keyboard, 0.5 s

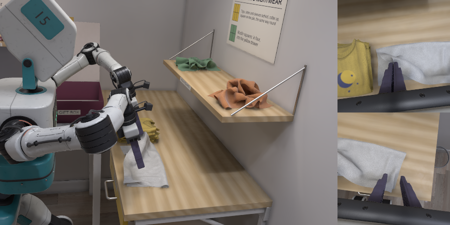R -50 607 1050, 29 95 8, 26 0 -97, 37. L -69 593 1280, 33 94 8, 26 0 -97, 2. Base. Camera 1504, 3 36 93, 100 -9 0

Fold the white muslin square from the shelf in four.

L> a30 f34 w13
